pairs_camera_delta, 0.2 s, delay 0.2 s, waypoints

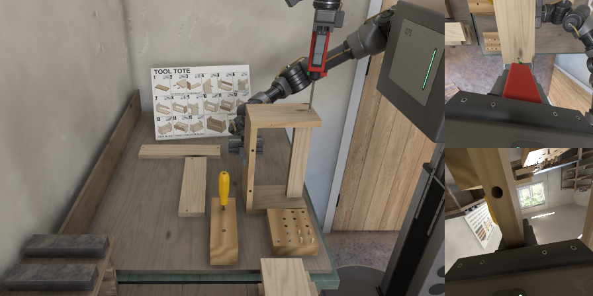R 80 39 1047, 6 51 -86, 100 -2 5, 18. L 245 -236 900, -3 86 51, 24 -49 84, 42. Base. Camera 741, 1 -86 -51

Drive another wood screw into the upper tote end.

R: position x=+0 y=+0 z=+0 rotation rx=+0.0 ry=+0.0 rz=-0.1 grip=-18 | L: position x=-1 y=+9 z=+6 rotation rx=-0.1 ry=+0.8 rz=+0.2 grip=-10 | base forward=+0 left=+0 turn_left=+0.0
